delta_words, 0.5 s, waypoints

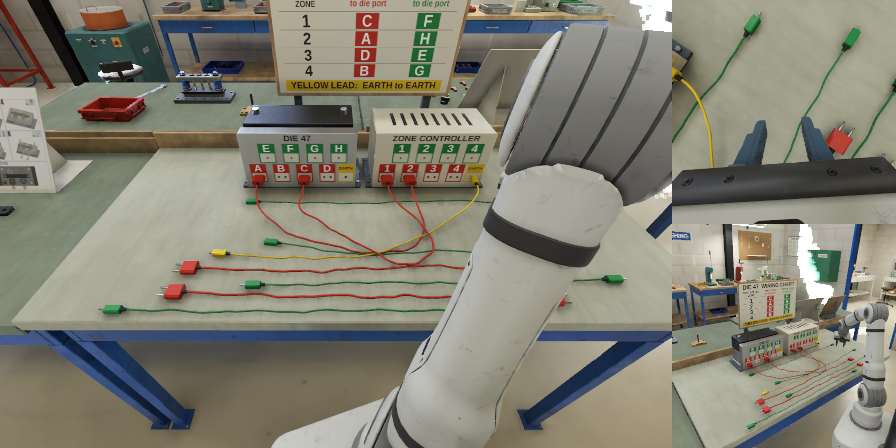R 428 453 533, 33 90 27, 62 0 -78, 40. Base. Camera 550, 0 68 74, 100 0 0

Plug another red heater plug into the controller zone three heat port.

R right 14 down 16 near 82 cw 28 open 4 B500500500
